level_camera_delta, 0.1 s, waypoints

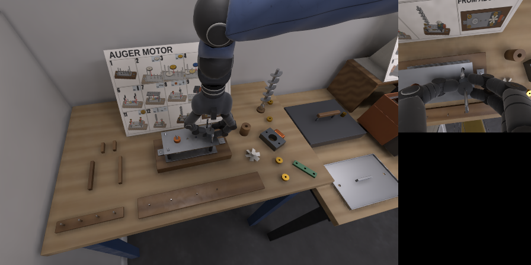R 52 491 372, 3 100 1, 100 -3 7, 18, tips 0 -23 158, 15 15 160, -15 21 160. Base. Camera 588, 3 80 60, 100 -4 0

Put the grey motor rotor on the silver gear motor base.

R501502500500500500486t500508497i500494498m500488493 B500500500
